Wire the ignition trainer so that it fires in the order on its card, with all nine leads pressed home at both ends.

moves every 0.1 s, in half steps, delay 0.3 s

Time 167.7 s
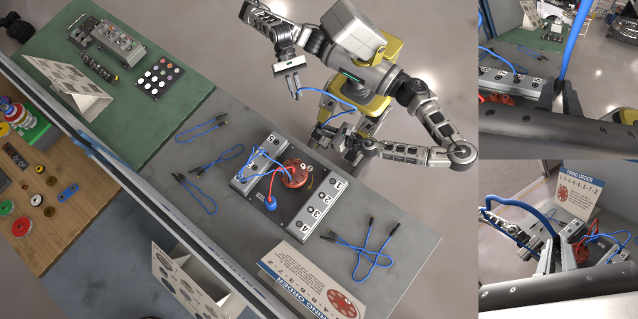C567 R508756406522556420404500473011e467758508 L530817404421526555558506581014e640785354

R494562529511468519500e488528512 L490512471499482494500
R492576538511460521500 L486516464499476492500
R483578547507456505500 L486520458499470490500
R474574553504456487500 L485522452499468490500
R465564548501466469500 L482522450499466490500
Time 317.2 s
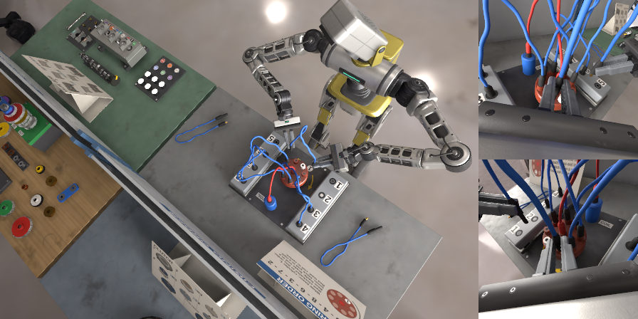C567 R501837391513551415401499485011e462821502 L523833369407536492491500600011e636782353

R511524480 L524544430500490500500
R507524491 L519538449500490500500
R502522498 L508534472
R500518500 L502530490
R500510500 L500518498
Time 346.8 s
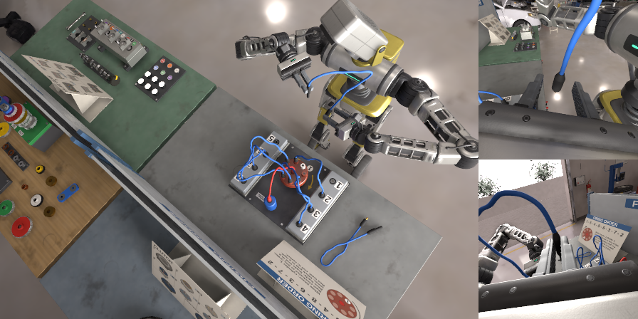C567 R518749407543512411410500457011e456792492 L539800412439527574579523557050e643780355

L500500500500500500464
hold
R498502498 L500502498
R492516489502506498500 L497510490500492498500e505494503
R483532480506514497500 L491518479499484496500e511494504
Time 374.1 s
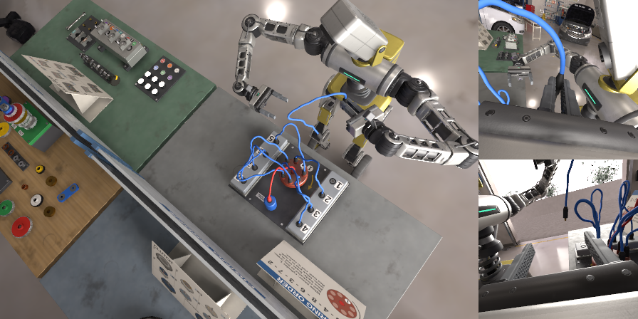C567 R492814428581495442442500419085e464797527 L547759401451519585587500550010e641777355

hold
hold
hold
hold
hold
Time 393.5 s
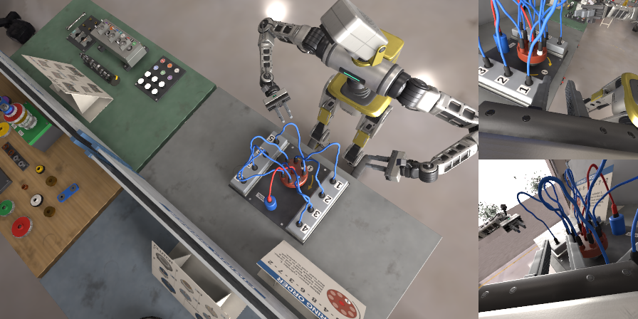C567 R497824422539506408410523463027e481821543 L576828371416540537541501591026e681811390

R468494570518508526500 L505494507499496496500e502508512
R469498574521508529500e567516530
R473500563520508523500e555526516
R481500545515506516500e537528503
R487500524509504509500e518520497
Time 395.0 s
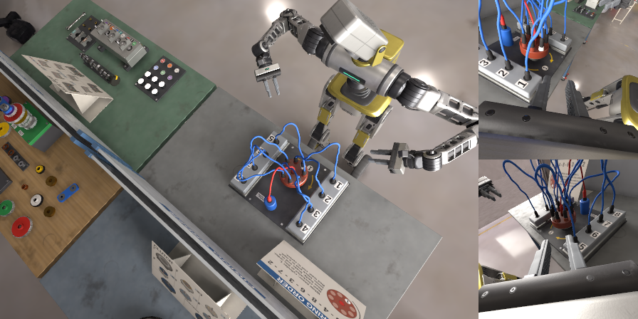C567 R485821449524536410403501474027e506825557 L578826374416546530534500594026e682816397

hold
hold
hold
hold
hold
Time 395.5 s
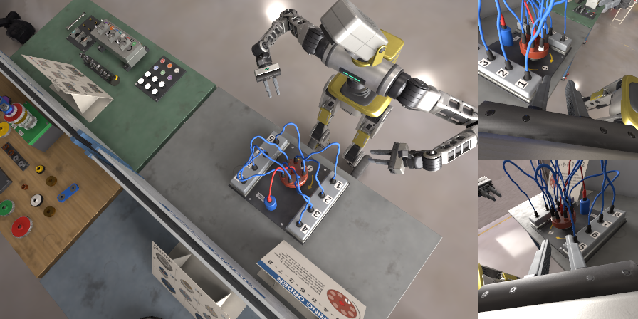C567 R485821449524536410403501474027e506825557 L578826374416546530534500594026e682816397

done
